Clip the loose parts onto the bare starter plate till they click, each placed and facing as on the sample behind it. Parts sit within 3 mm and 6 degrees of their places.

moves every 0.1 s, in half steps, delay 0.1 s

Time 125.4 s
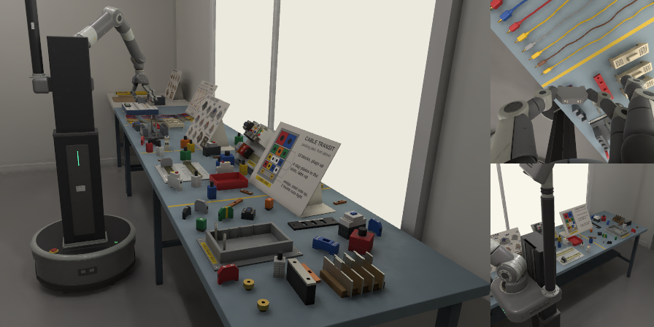C516 R313604986506600499599494489049t500462675i530595676m500534677r470595676e294474913

R430500599501456502500
R431500598503460501500
R432500592502466499500
R438500586502470499500
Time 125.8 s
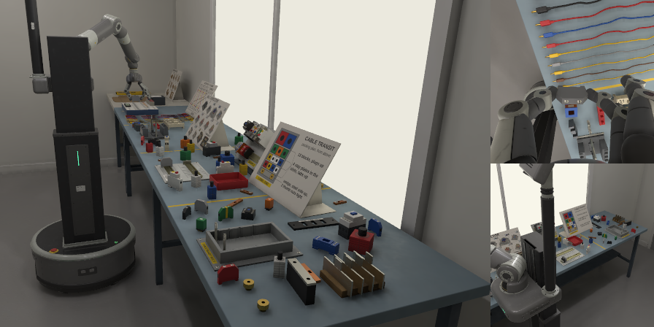C516 R297604999505600500597495522049t500462675i530595676m500534677r470595676e286487924

R451500570501478502500
R467500547501486502500
R482500527502492499500
R492500510
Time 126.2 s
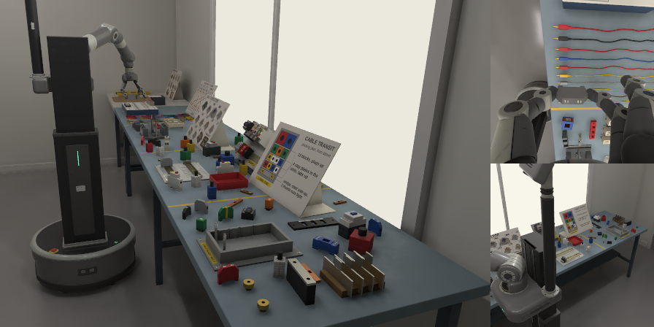C516 R288604999505600501593495537049t500462675i530595676m500534677r470595676e280497930

hold
R502498499
hold
hold
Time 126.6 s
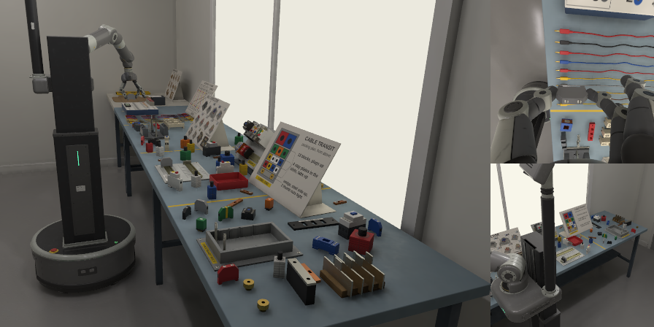C516 R287604999506600501593494537049t500462675i530595676m500534677r470595676e280496930

hold
B498500500
B495500500
B491500500
